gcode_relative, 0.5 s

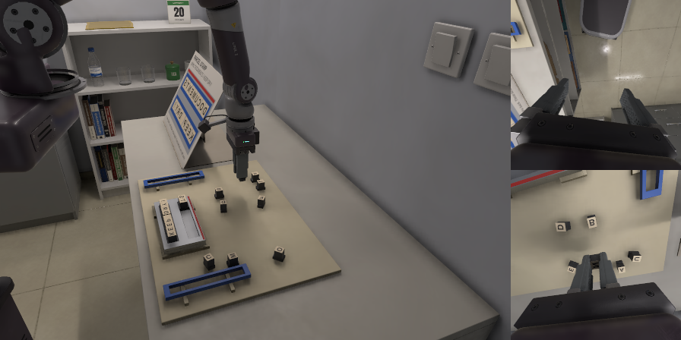R 238 -533 904, 0 0 -100, 97 24 0, 17. L 351 -17 1031, 0 0 -100, 0 100 0, 94. Base. Camera -559 -495 1381, 86 -8 -51, -9 -100 2

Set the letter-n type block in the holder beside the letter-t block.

T1 G91 G1 X-19.1 Y25.6 Z0.7 A0.1 B0.2 C-55.1 S12.1
